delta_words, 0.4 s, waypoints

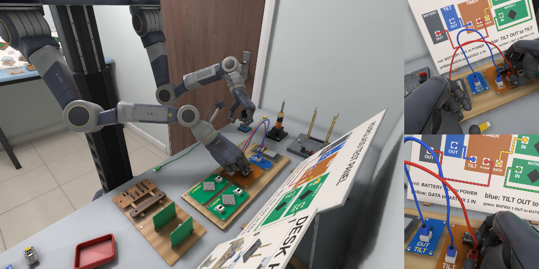R 129 457 551, 43 87 25, 60 -7 -80, 11, tips 17 29 106, 17 65 108, 6 44 71, -10 41 63, -21 40 56. L 139 398 710, -26 92 -28, -73 0 68, 13, tips 18 -27 107, 18 -66 108, 6 -43 74, -10 -41 66, -21 -39 60. Base. Camera 491, 1 53 85, 100 -1 0

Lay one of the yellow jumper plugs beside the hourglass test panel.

R left 33 up 41 near 12 ccw 3 tipleft 1 close 1i500500500m500499503r500499504l500500503 L right 61 down 9 away 83 tipaway 11 ccw 3 tipright 9 close 1t500500500i500500500m500500500r500500500l500500500 B500500500
